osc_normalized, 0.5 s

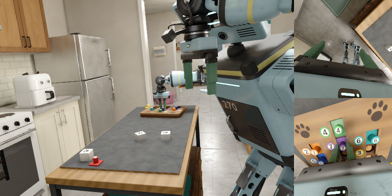R 209 -724 898, 0 0 -100, 78 -63 0, 21. L 421 264 1187, 0 0 -100, 0 -100 0, 110. Base. Camera 691 778 1275, -23 -96 -18, -96 25 -10

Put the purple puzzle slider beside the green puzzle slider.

[0.017, 0.021, 0.000, 0.004, -0.010, 0.000, 0.34, 0.000, 0.000, 0.000, 0.000, 0.000, 0.000, -1.00, 0.000, 0.000, 0.000]
